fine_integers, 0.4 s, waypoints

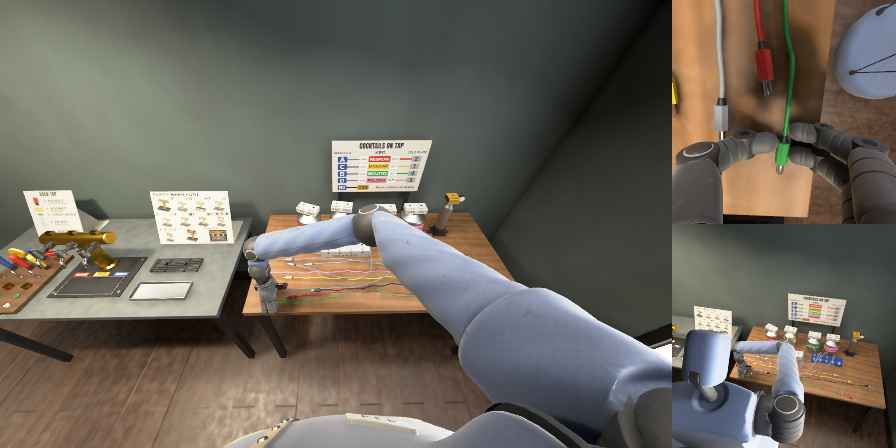R 640 239 2, 0 0 -100, -100 7 0, 12, tips 0 -19 158, 15 15 160, -15 16 160. Base. Camera 140 -8 970, 71 -5 -70, -8 -100 0
64013,23912,176,-21362,23020,-55,1180,0,-1872,15832,1517,1506,15956,-1517,1612,15963,0,0,0

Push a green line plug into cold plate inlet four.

63927,23863,-30,-21372,23038,-75,1199,0,-2072,15832,1517,944,15963,-1517,1712,15963,1,4,-2
